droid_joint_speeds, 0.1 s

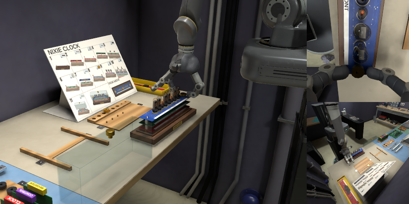R joints 26 36 1 136 -7 10 -9, 384 -149 88, 0 0 -100, 97 -25 0, 30, tips 0 -28 158, 30 123 159, 0 26 160, -30 125 157. Torso joints 890. Base. Camera 135 1078 541, 27 -89 -36, -95 -30 3

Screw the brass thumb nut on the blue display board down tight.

[0.05, 0.00, 0.06, 0.00, -0.28, 0.00, -0.33, 0.80, 0.000, 0.000, 0.000, 0.000, 0.000, 0.000, 0.000, 0.000, 0.000, 0.000, 0.000, 0.000, 0.000, 0.000, 0.000, 0.00]
